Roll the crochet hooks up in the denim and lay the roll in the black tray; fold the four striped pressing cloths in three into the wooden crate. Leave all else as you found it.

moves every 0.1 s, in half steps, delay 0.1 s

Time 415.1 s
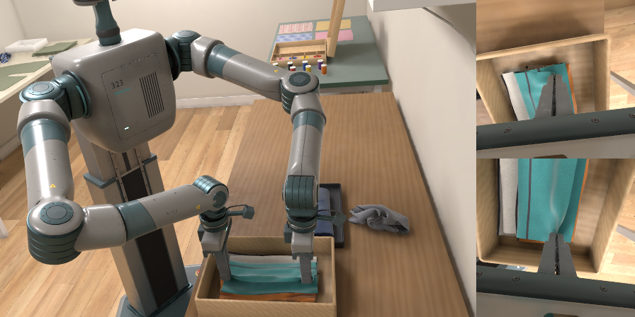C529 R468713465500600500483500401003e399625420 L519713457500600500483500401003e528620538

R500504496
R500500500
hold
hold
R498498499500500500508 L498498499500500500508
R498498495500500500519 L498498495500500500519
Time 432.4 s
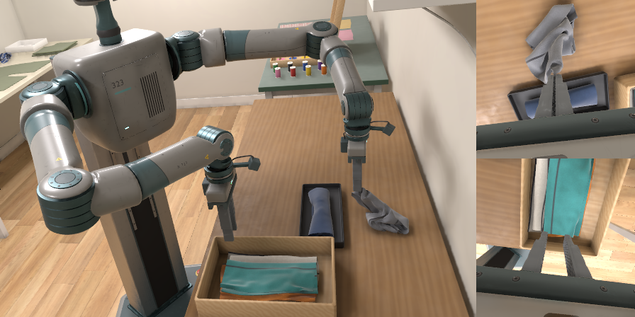C529 R474686476500600500483500401032e410610422 L566697528500600500476500403002e554606609

R499496506499498497500 L510490531e500490520
R500494509498496495504 L514486543500498500500
R501492512499496493500 L518482558500498500500
R501490513500496491500 L524478570500496500500
R502490514500496491500 L527476578502494501500
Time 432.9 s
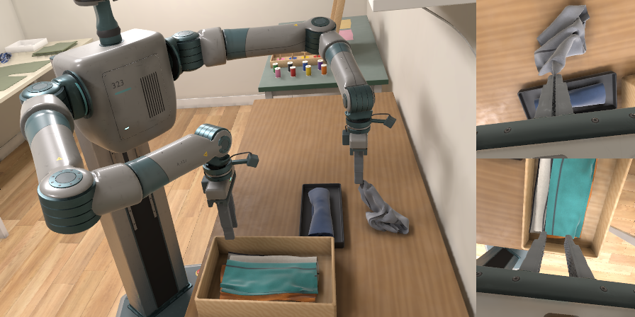C529 R475685478504600499486500401036e410610422 L570694538500600500478500402002e554603619

R502490516500494491500 L527476582
R503490517498494490500 L525474586502494501500
R503490517498494490504 L523472585
R504490519498494490500 L521472581500494500500e485484568
R504490519500494491500 L518472578
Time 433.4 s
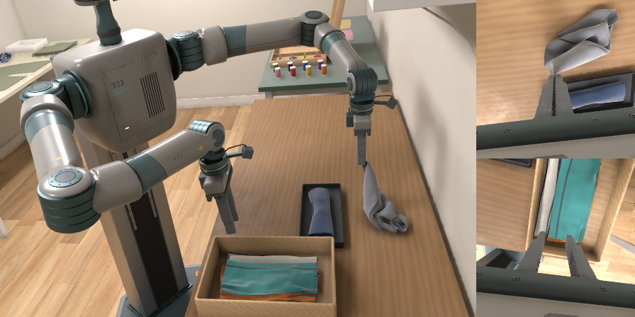C529 R476683482511599499490500401040e410610422 L576689556500600500482500402002e550601635

R503490519500492489500 L514472576500496500500
R503490519500492489504 L510472577500496500500
R504490521500492489500 L506472579
R504490526499492488500e507496503 L505470583502496501500
R504490526499492488500 L501468586502496501500
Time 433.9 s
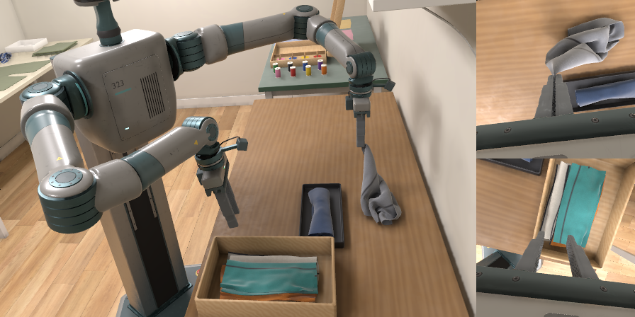C529 R478681487519598499496500400044e411610422 L579683574500600499485499401002e544599651

R503490528499490488503 L499468585502494501500
R503490528500490489500 L497466584
R504490530500490489500 L495464579501496498500
R505488528501490487500 L491462568501496498500
R506488531501490487503 L488462561500494500500
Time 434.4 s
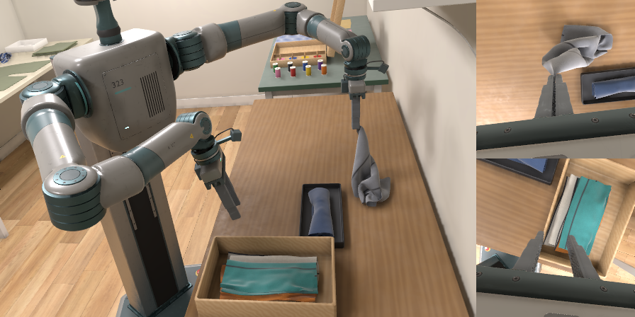C529 R479679493527596501503500400047e412610423 L578676592500600500488500401002e536599666

R507488529501490487500 L486460546502494501500
R507488529501490487500 L484456532502494501500
R505488528501490487500 L478454519502492501500
R507488529501488487506 L475450511500492500500
R506488531502488486500 L471444507500490500500
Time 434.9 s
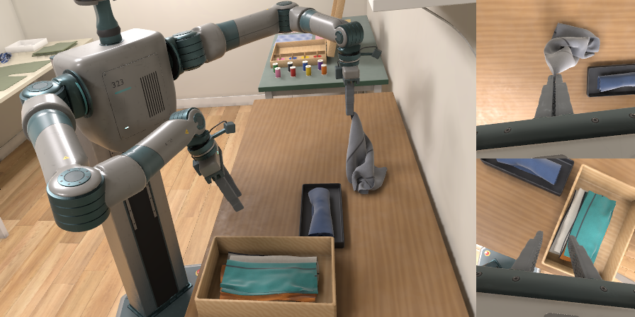C529 R481676499536593504511500401056e413611424 L575667599500600500494500400002e531599672

R506486531502488486500 L467438505500490500500
R506486531504488486500 L464434506500490500500
R506486531504488486506 L462430507500488500500
R507486529505488485500 L460428506502488501500
R507486529505488485500 L458426505501486503500
